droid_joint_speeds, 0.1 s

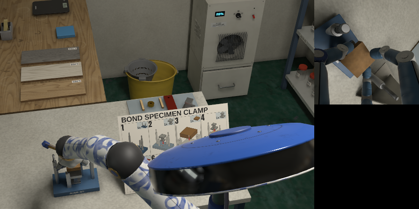R joints -30 39 -24 91 -20 29 120, 681 38 130, 49 -31 -82, -9 -95 30, 40, tips 0 -34 147, 13 8 141, -30 18 147. Torso joints 548. Base. Camera -366 603 1362, 56 -53 -64, -67 -74 2

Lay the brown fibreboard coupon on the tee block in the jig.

[0.01, 0.04, -0.01, 0.01, 0.00, -0.05, 0.01, 0.83, 0.000, 0.000, 0.000, 0.000, 0.000, 0.000, 0.000, 0.000, 0.000, 0.000, 0.000, 0.000, 0.00]
